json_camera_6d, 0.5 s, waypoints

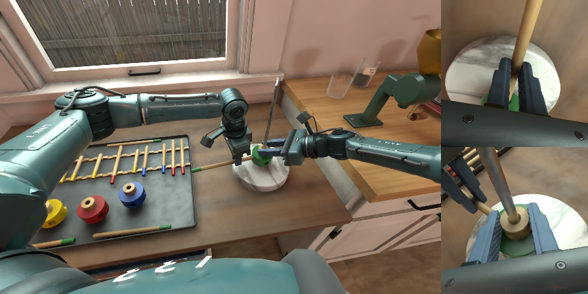R 136 3 634, -79 4 62, 46 -63 63, 30. L 51 39 635, 11 67 73, -29 -68 67, 11. Base. Head 21 45. Camera 554, 0 -71 -71
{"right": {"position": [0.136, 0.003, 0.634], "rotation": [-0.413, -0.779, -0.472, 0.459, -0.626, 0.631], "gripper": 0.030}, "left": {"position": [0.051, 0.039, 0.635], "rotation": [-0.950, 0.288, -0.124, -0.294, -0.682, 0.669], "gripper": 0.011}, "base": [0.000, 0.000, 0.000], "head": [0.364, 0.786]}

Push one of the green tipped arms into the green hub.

{"right": {"position": [0.130, 0.011, 0.639], "rotation": [-0.422, -0.778, -0.466, 0.449, -0.626, 0.638], "gripper": 0.020}, "left": {"position": [0.079, 0.033, 0.638], "rotation": [-0.949, 0.300, -0.098, -0.286, -0.685, 0.671], "gripper": 0.000}, "base": [0.000, 0.000, 0.000], "head": [0.361, 0.785]}
